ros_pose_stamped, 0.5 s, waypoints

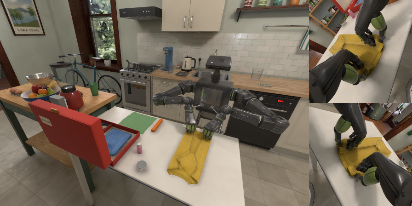R 395 -50 818, 1 1 -100, 82 57 2, 13, tips 15 32 125, 21 59 126, 4 60 125, -12 63 121, -28 62 109. L 393 65 818, 1 -1 -100, -84 54 -1, 19, tips 15 -27 124, 21 -61 126, 4 -62 125, -13 -61 122, -28 -63 110. Base. Camera 1257 132 1469, -77 -45 -45, -51 86 1
right_pose: {position: {x: 0.3945, y: -0.0503, z: 0.8181}, orientation: {x: 0.463, y: 0.886, z: 0.008, w: 0.002}}
right_gripper: {position: 0.0130}
right_thumb: {thumb_x: 0.0152, thumb_y: 0.0318, thumb_z: 0.1248}
right_index: {index_x: 0.0215, index_y: 0.0593, index_z: 0.1262}
right_middle: {middle_x: 0.0042, middle_y: 0.0604, middle_z: 0.1254}
right_ring: {ring_x: -0.0122, ring_y: 0.0635, ring_z: 0.1213}
right_little: {little_x: -0.0279, little_y: 0.0620, little_z: 0.1091}
left_pose: {position: {x: 0.3934, y: 0.0651, z: 0.8178}, orientation: {x: -0.482, y: 0.876, z: -0.006, w: 0.001}}
left_gripper: {position: 0.0190}
left_thumb: {thumb_x: 0.0149, thumb_y: -0.0274, thumb_z: 0.1242}
left_index: {index_x: 0.0208, index_y: -0.0612, index_z: 0.1256}
left_middle: {middle_x: 0.0042, middle_y: -0.0618, middle_z: 0.1254}
left_ring: {ring_x: -0.0126, ring_y: -0.0612, ring_z: 0.1218}
left_little: {little_x: -0.0280, little_y: -0.0630, little_z: 0.1095}
base: {forward: 0.0000, left: 0.0000, turn_left: 0.000}

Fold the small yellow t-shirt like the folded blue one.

right_pose: {position: {x: 0.4012, y: -0.0511, z: 0.8145}, orientation: {x: 0.464, y: 0.886, z: 0.005, w: 0.002}}
right_gripper: {position: 0.0000}
right_thumb: {thumb_x: 0.0155, thumb_y: 0.0389, thumb_z: 0.1243}
right_index: {index_x: 0.0208, index_y: 0.0477, index_z: 0.1241}
right_middle: {middle_x: 0.0042, middle_y: 0.0503, middle_z: 0.1247}
right_ring: {ring_x: -0.0122, ring_y: 0.0557, ring_z: 0.1214}
right_little: {little_x: -0.0271, little_y: 0.0523, little_z: 0.1091}
left_pose: {position: {x: 0.4000, y: 0.0654, z: 0.8153}, orientation: {x: -0.482, y: 0.876, z: -0.005, w: 0.001}}
left_gripper: {position: 0.0012}
left_thumb: {thumb_x: 0.0150, thumb_y: -0.0358, thumb_z: 0.1244}
left_index: {index_x: 0.0209, index_y: -0.0496, index_z: 0.1259}
left_middle: {middle_x: 0.0042, middle_y: -0.0516, middle_z: 0.1256}
left_ring: {ring_x: -0.0127, ring_y: -0.0497, ring_z: 0.1220}
left_little: {little_x: -0.0274, little_y: -0.0514, little_z: 0.1096}
